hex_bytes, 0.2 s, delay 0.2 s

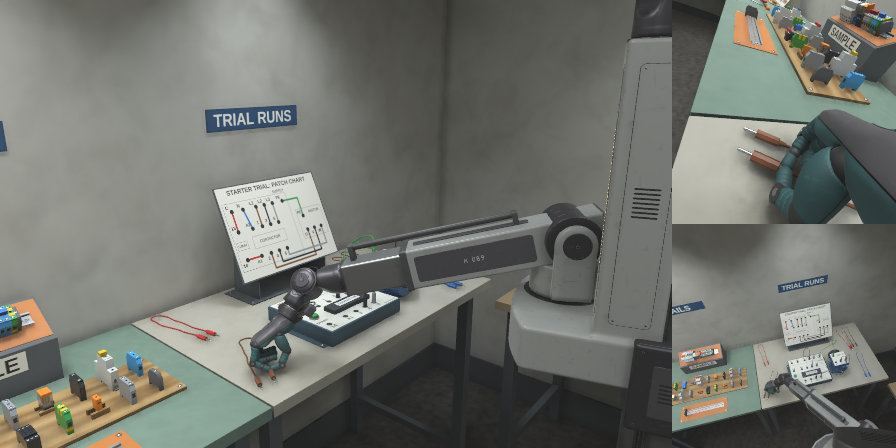R -164 666 1129, 7 96 -27, -96 0 -27, 0, tips 18 41 102, 20 52 103, 6 33 80, -8 30 72, -16 30 63. Base. Camera 667, 0 26 97, 100 1 0

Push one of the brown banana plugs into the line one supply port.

8117FC7D4800800800FFF80080080080080080080080C7FE8018097F27F6811806800800800
